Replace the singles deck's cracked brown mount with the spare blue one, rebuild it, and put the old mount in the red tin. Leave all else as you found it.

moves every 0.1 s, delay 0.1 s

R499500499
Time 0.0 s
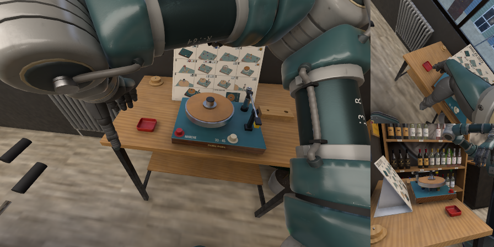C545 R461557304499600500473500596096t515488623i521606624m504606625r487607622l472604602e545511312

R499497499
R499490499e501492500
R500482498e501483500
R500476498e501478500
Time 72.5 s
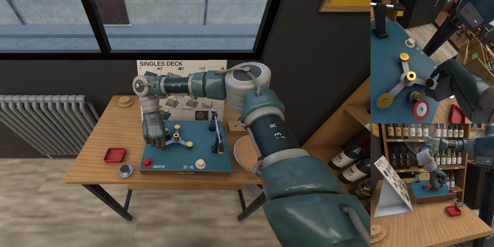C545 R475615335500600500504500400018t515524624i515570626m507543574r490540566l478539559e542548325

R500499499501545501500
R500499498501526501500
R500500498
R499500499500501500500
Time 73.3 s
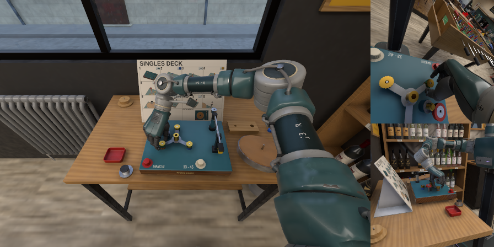C545 R475615335500600499454499411018t515524624i515570626m507543574r490540566l478539559e553547323

R500500498
hold
hold
hold
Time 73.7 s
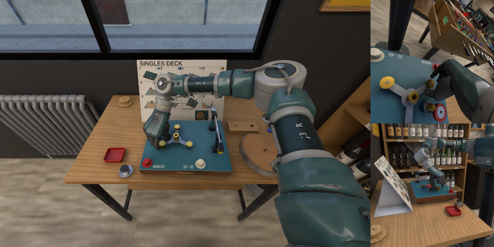C545 R475615334500600499454499411018t515524624i515570626m507543574r490540566l478539559e553547323

R499500499
Rt500504500i500495500
Ri500494500
Rt500504500i500494500
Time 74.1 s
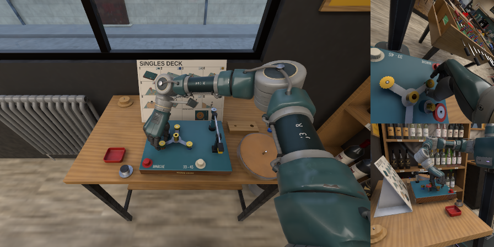C545 R475615334500600499454499411015t515525624i515568626m507543574r490540566l478539559e553547323

Rt500501500i500498499
Rt500505499i500495498m500500498r500500499l501500499
Rt501507498i501494498m500500497r500500497l501500497
R500500499501492500500t501505499i501496499m500500497
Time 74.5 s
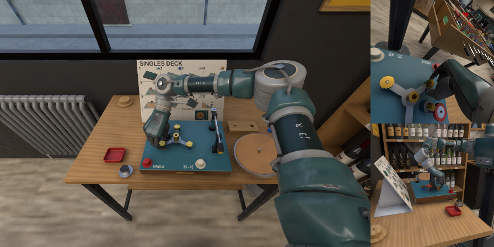C545 R475615334500600499454499411012t515526624i515564625m507543573r490540565l479539559e553547323

R500499498501472500500t501506499i501495499m500500497r500500497
R499499498500455500500i500495499m500500497r500500497l500500498
R498499499499448500500i500494499m500500497l500500498
R498499499499446499500t499508498i501493498m500500497r500500497l500500498
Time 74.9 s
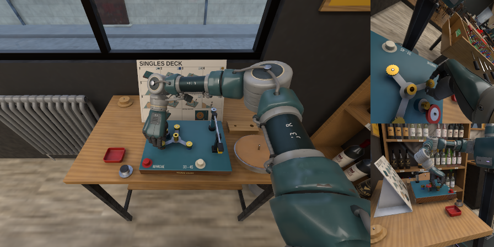C545 R475615334499600500498500400011t517527624i515563625m507544570r490540561l479539555e540548325

R499499498500446499500t498509498i501492498m500500497r500500497l500501498
R499499498500446500500t498510497i502490497m500500497l500501498
R498498498500447500500t498511497i502489497m500500497r500501498l500501498e476489496
R498498498500447499500t498513496i502488496m500500497l500501498
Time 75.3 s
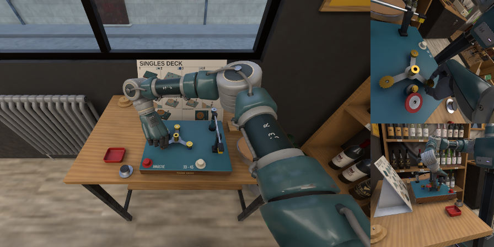C545 R476615334499600499570500428010t517528624i516563625m507544566r490540558l479540553e527546324

R499498497501446499500m500501498r500501498
R499498497500446500500r499501499l500501499
R499498497500446500500t497512497r499501499
R499498497500446500500
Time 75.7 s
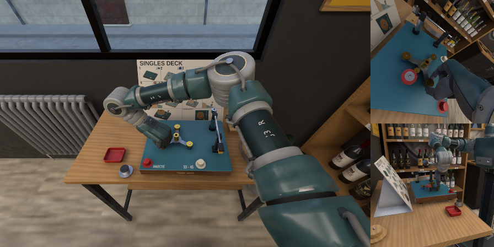C545 R476615334499600500600501498010t517529624i516563625m507545563r490542557l478542551e526540322

R499498497500446500500
R499498497500447500500e519482498
R499498497500447500500
R499499497500446500500
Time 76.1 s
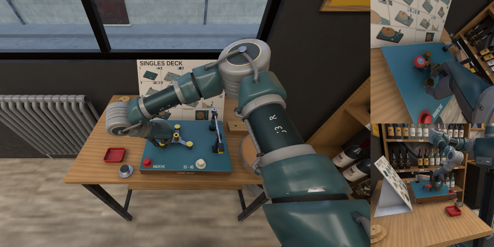C545 R476615334500600500572500569010t517530624i516564625m507545563r490542556l478542551e534534322

R500499497500446500500t497510497i502485495m500501499r500501499
R500499497499446500500
R500499497499446500500
R500499496500446501500i502486496e550496489
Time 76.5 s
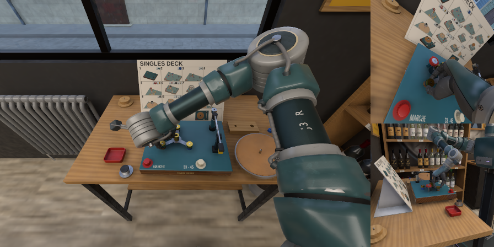C545 R475615335501600500502500600010t516530624i515564625m507545562r490543556l478542551e552531320

R501499496500446501500
R501499497500454501500
R501499498500474501500
hold
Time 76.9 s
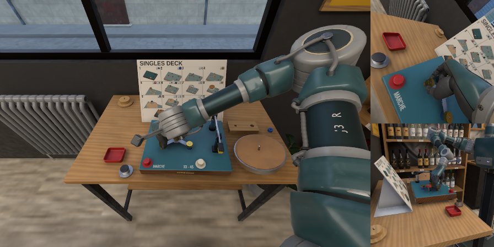C545 R475615335500600501438500578010t515530624i515565625m507546562r490543556l478542551e566529316

hold
Ri502484495
Rt499509498i502485496
R500499497499503500500t499504499i501493498
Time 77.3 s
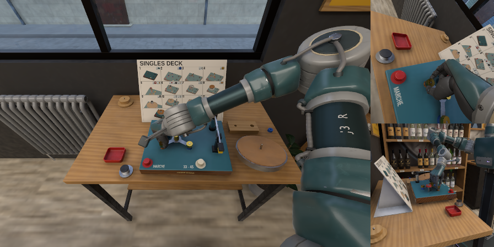C545 R475615335500600501436499577010t515530624i515565625m507546562r490543556l478542551e566530316

R501499497499508500500t500500499i501500500
R501499497499521500500t500499500i500501500
R500499498500538500500t500498500i500501500e472502510
R499500498500549500500t500497500i500500499
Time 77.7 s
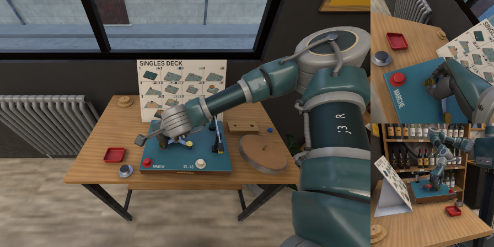C545 R475615334500600499454500589013t515529623i516568626m507546562r490543556l478542551e560530318

R498500499501552500500t500496500i500501499e451501510
R498500499501553499500
R499499498500553499500i500501500
R499499498500552500500m500499505r500499502l500499501
